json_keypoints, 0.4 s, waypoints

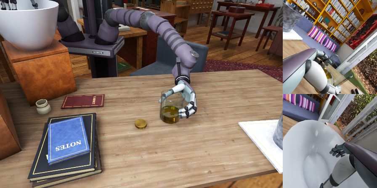R 568 -16 369, 0 0 -100, 100 0 0, 114, tips 15 -24 137, 21 109 141, 4 109 141, -13 110 136, -28 111 118. L 764 641 116, 80 -56 -22, -57 -82 -1, 75, tips 16 2 140, 21 -88 141, 4 -89 141, -13 -87 136, -28 -85 120. Camera 1277 608 503, -82 -13 -56, -18 98 3
{"right": {"points": [568.6, -15.8, 488.5, 501.3, -16.1, 368.6, 635.5, -15.9, 368.4], "thumb": [15.1, -24.4, 137.4], "index": [21.1, 109.2, 140.6], "middle": [3.9, 109.5, 140.5], "ring": [-12.6, 110.0, 135.9], "little": [-28.1, 111.1, 118.2]}, "left": {"points": [668.3, 708.0, 143.0, 737.1, 602.3, 116.0, 791.4, 680.0, 116.7], "thumb": [15.8, 1.7, 139.8], "index": [21.1, -87.6, 140.5], "middle": [4.1, -88.8, 140.6], "ring": [-12.5, -87.4, 135.9], "little": [-27.7, -85.0, 120.5]}}

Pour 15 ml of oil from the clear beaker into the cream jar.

{"right": {"points": [568.7, -16.0, 488.2, 501.5, -16.3, 368.2, 635.7, -16.1, 368.1]}, "left": {"points": [662.0, 738.3, 94.4, 748.7, 649.4, 70.4, 784.9, 720.6, 70.5], "thumb": [16.7, -33.0, 137.0], "index": [20.0, -65.9, 137.6], "middle": [4.1, -79.2, 139.1], "ring": [-12.7, -82.0, 134.9], "little": [-27.7, -84.9, 120.5]}}
